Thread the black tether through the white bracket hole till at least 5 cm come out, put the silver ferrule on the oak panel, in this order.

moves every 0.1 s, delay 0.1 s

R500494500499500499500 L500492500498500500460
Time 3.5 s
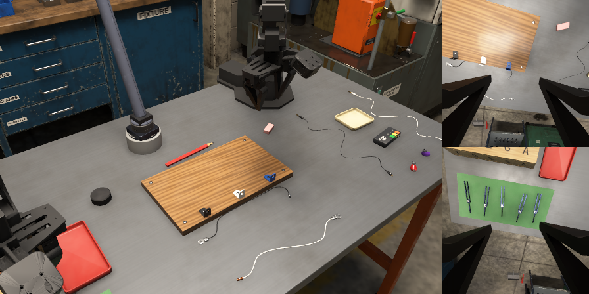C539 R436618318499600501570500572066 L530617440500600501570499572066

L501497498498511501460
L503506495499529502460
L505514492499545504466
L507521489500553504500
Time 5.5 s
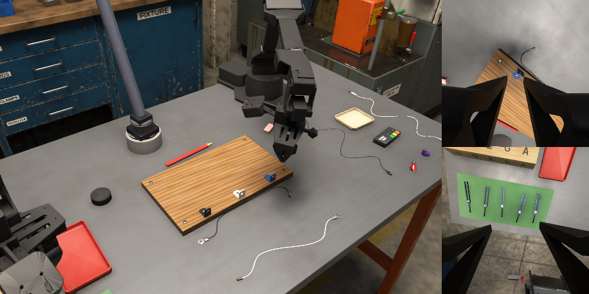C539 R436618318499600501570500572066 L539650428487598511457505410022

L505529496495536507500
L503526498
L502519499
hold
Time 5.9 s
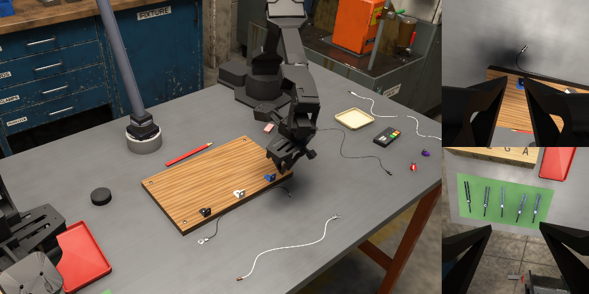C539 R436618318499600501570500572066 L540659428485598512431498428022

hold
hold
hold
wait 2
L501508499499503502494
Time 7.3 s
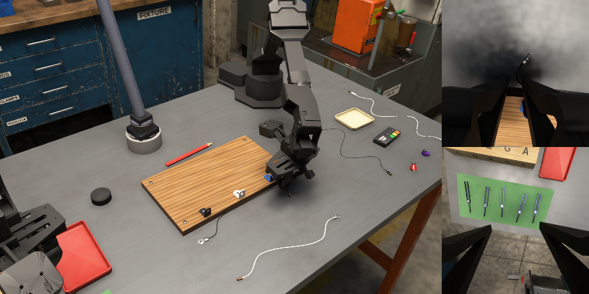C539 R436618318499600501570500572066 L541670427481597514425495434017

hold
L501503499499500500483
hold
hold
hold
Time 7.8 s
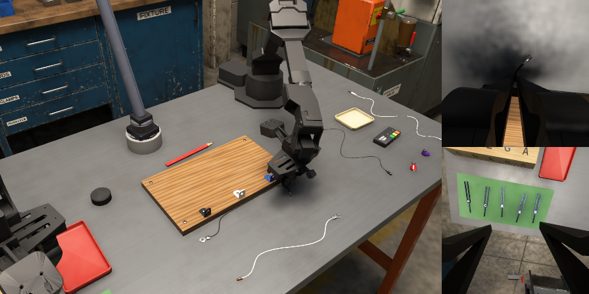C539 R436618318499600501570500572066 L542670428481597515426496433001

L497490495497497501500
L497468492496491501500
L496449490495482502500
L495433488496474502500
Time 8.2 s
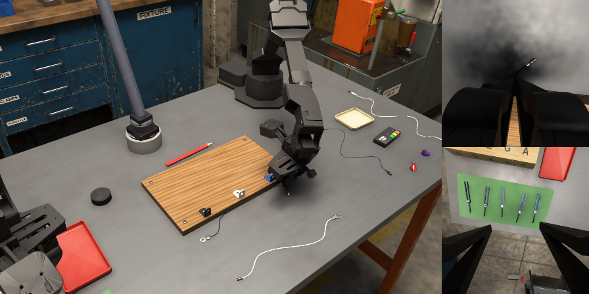C539 R436618318499600501570500572066 L542668428480597515431497428000

L495422487495468502500
L496422488495465502500
L497425490495465502500
L498427491496465502500
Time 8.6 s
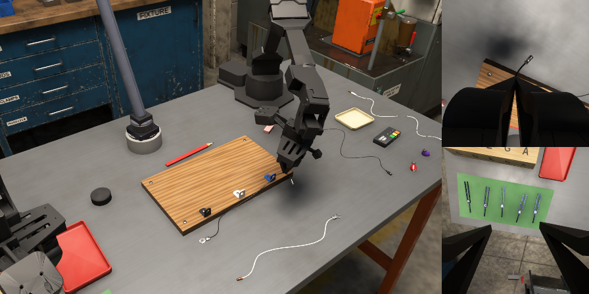C539 R436618318499600501570500572066 L540653426474596508461497408000

L499429491496465502500
L498431492496464502500
L498439492496464502500
L496450493496465501500
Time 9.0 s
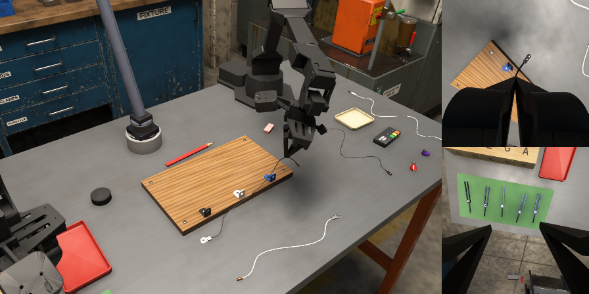C539 R436618318499600501570500572066 L539640424472596500500500400000

L495461492496465500500
L494468489496465500500
L492473489496465499500
L493477489497465500500
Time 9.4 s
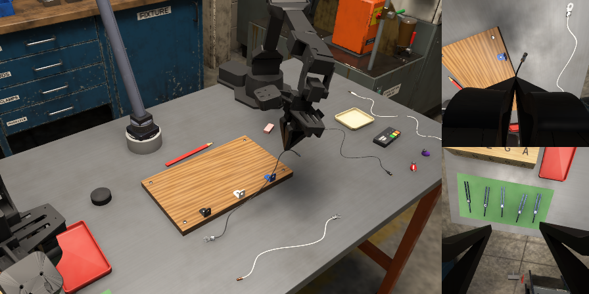C539 R436618318499600501570500572066 L538635421474596491538502408000

L493479490497465500500
L494480490497465500500
L495484488498465499500
L495492485499465499500
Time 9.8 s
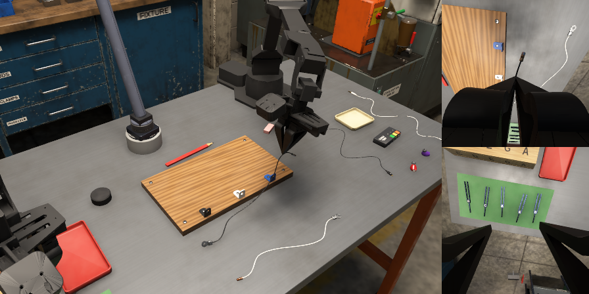C539 R436618318499600501570500572066 L537636418479597485571505430000

L494498484499465499500
L494500482499465500500
L493506482500466498500
L491510482500467495500
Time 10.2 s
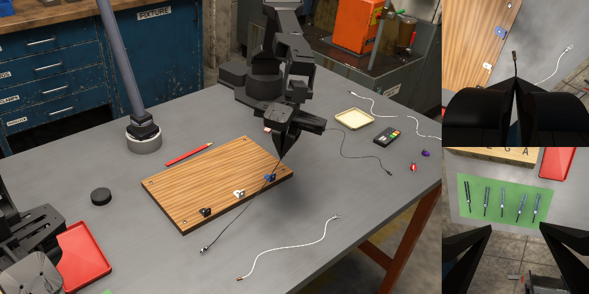C539 R436618318499600501570500572066 L535638414487597480593505463000

L489516480501467491500
L486522478502468488500
L484528476502471486500
L482532475502477485500
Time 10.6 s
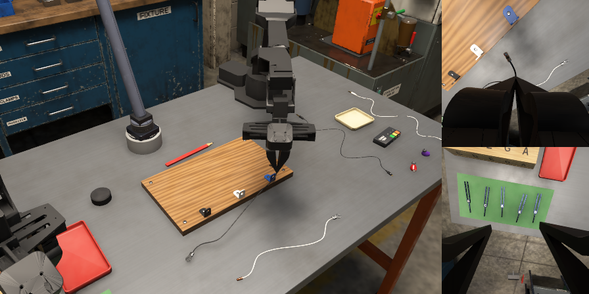C539 R436618318499600501570500572066 L532645408504598482600496499000

L479533474501490483500
L476533472501506481500
L475528474501515482500
L477520480500516486500
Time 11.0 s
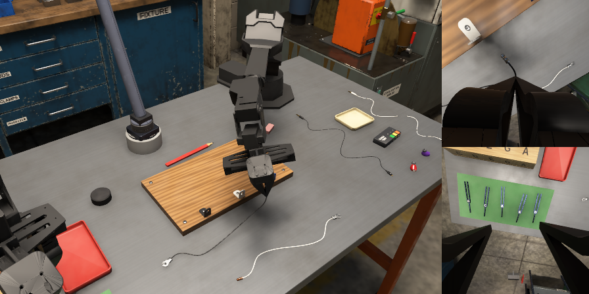C539 R436618318499600501570500572066 L526658401523596486597477501000

L481505489498511491500
L487488497496506496500
L491478500
L495477501495501500500
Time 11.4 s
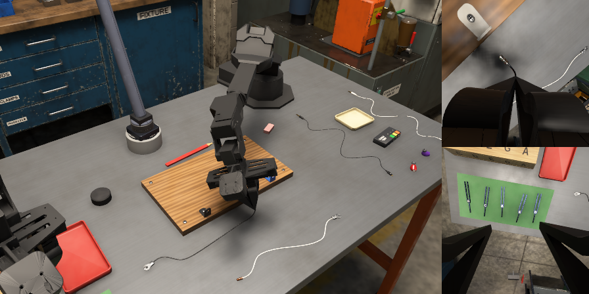C539 R436618318499600501570500572066 L521662399529595485595470492000

hold
hold
hold
hold
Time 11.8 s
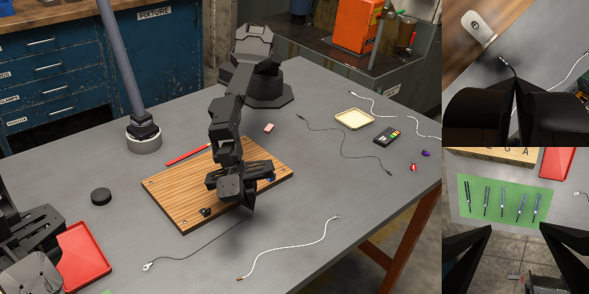C539 R436618318499600501570500572066 L521663400529594485595469492000

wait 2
L498468497494500501500
L498467499
L498466501
L497466502
L496466501
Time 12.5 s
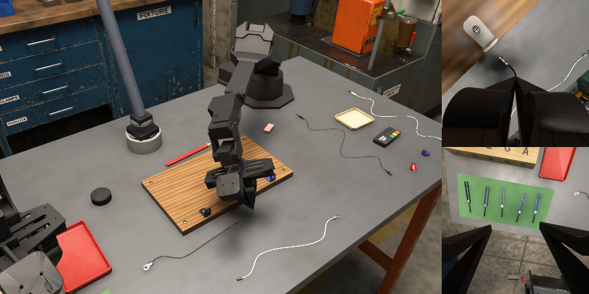C539 R436618318499600501570500572066 L521663402529595486595469492000

L495468501
hold
hold
hold
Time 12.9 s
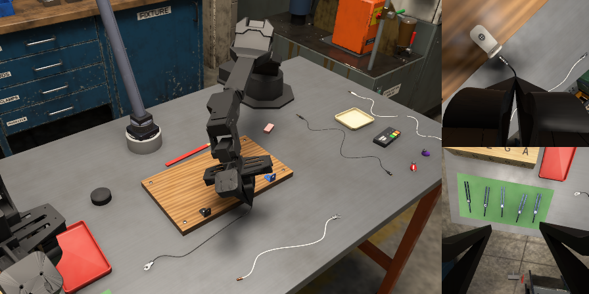C539 R436618318499600501570500572066 L520662403529595486595469492000

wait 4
L498469497
L498468498
hold
hold
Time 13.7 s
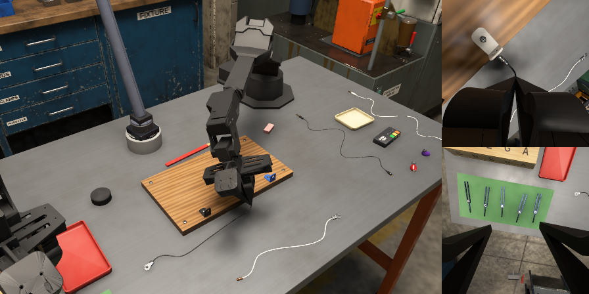C539 R436618318499600501570500572066 L520662404529594486595469492000

L498470496
L498470496
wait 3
L497470496
L497470497
L496469499
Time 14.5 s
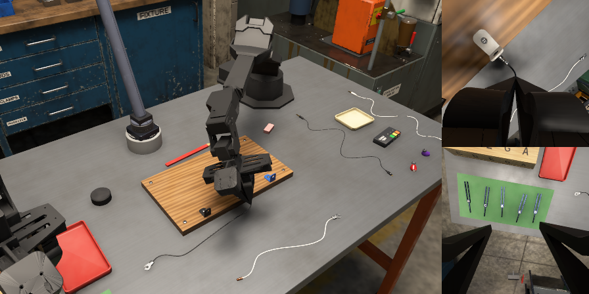C539 R436618318499600501570500572066 L520662404529594485595469492000

L496469499
L495470500
L494470500
L495471499
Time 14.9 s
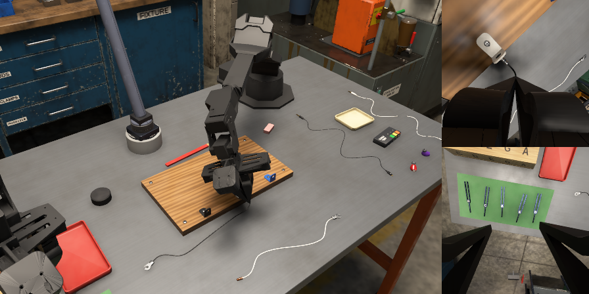C539 R436618318499600501570500572066 L519662405529594485595469492000

hold
hold
hold
hold
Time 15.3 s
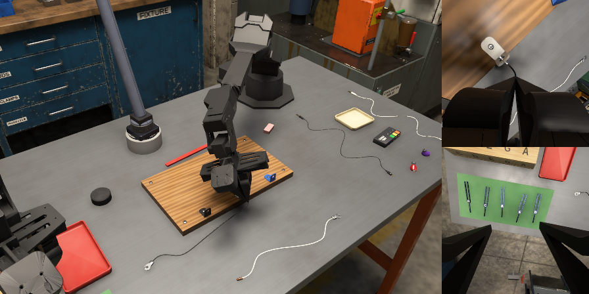C539 R436618318499600501570500572066 L518662406529594485595469492000

hold
hold
hold
hold
hold
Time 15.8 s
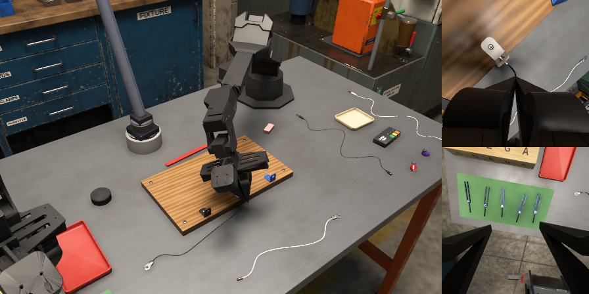C539 R436618318499600501570500572066 L518662406529594485595469492000

hold
hold
hold
hold
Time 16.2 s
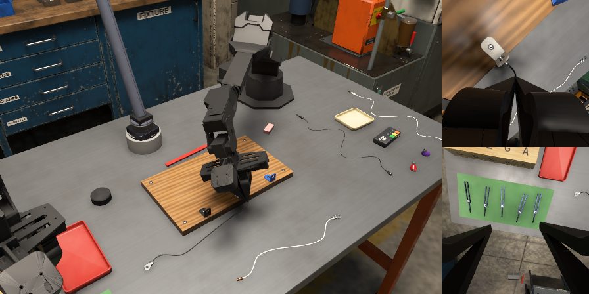C539 R436618318499600501570500572066 L518662406529594485595469492000

hold
hold
hold
hold
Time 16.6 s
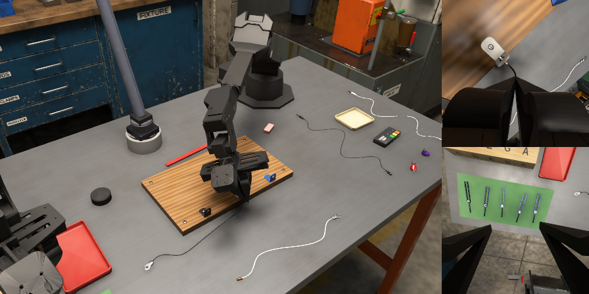C539 R436618318499600501570500572066 L518662406529594485595469492000

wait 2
L498480499496495500500
L498488502497489500500
L498490505498483500500
L497492505498480501500
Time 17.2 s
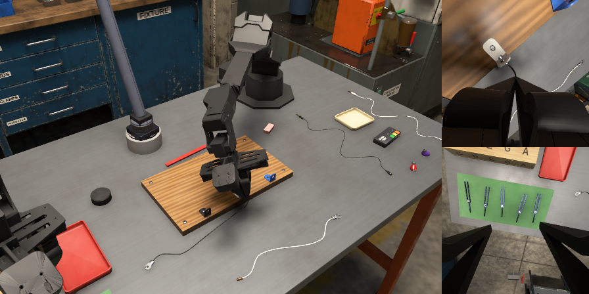C539 R436618318499600501570500572066 L518661407531594488595469501000

L497495506499478501500
L497495505499477501500
L497494503499482501500
L498493501
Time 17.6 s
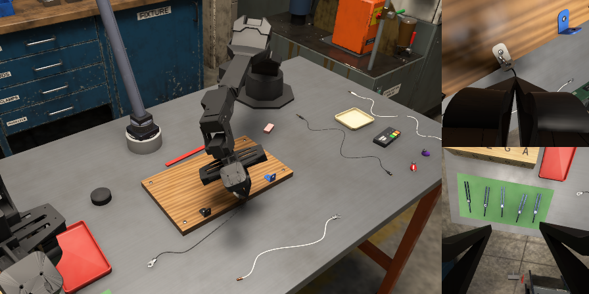C539 R436618318499600501570500572066 L518662409532594496592469523000

hold
L498492498498499500500
hold
hold
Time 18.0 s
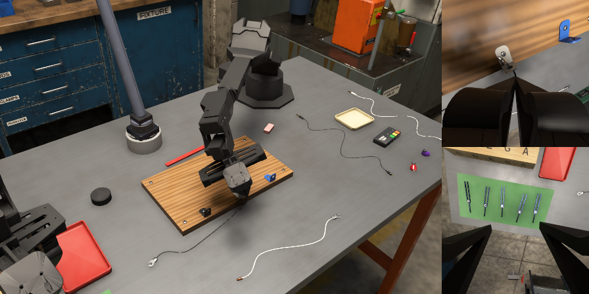C539 R436618318499600501570500572066 L518662410532595497592469526000

hold
hold
hold
L499492497498500500512
